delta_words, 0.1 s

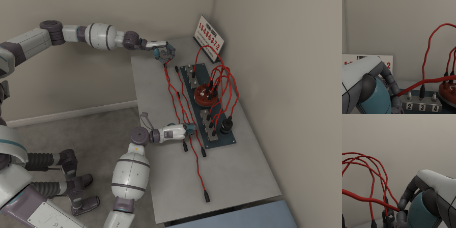R 93 886 489, 67 52 53, 74 -53 -42, 0, tips 22 46 133, 27 71 135, 9 56 79. L -7 907 946, 57 71 -41, -80 35 -49, 0, tips 23 -47 133, 27 -72 135, 9 -56 79. Base. Camera 1835, 0 85 53, 100 0 0

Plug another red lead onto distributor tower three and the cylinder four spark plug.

R left 2 up 11 away 60 tipaway 9 cw 8 tipright 1t503514493i503487493m500500500 L right 4 up 9 away 28 tipnear 7 ccw 5 tipright 2 open 1t502495498i501507497m500501500 B500500500
